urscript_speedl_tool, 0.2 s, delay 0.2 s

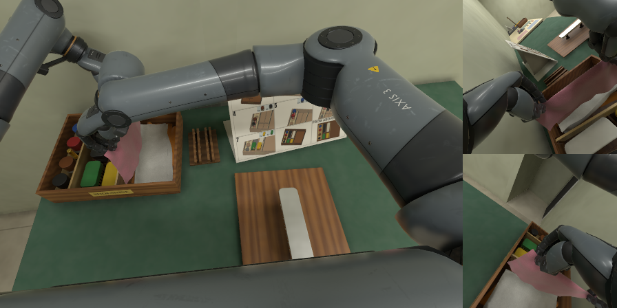R -301 458 304, -1 100 0, -100 -1 -6, 0, tips 18 47 120, 25 60 124, 6 55 123, -14 43 57. L -315 455 480, 0 100 0, -100 0 -7, 0, tips 17 -42 122, 24 -56 125, 6 -52 123, -14 -42 56. Base. Head -6 58. Camera 660, 0 85 53, 100 0 0

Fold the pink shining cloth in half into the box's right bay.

speedl(in_tool([0.002, 0.007, 0.042, 0.00, 0.00, 0.00]), a=5) # right
rq_move(255) # right
set_thumb([0.000, 0.000, 0.000]) # right
set_index([0.000, 0.000, 0.000]) # right
set_middle([0.000, 0.000, 0.000]) # right
set_ring([0.000, 0.000, 0.000]) # right
speedl(in_tool([-0.001, 0.010, 0.040, 0.00, 0.00, 0.00]), a=5) # left
rq_move(255) # left
set_thumb([0.000, 0.000, 0.000]) # left
set_index([0.000, 0.000, 0.000]) # left
set_middle([0.000, 0.000, 0.000]) # left
set_ring([0.000, 0.000, 0.000]) # left
set_base([0.000, 0.000, 0.00])
set_head([0.00, 0.00])
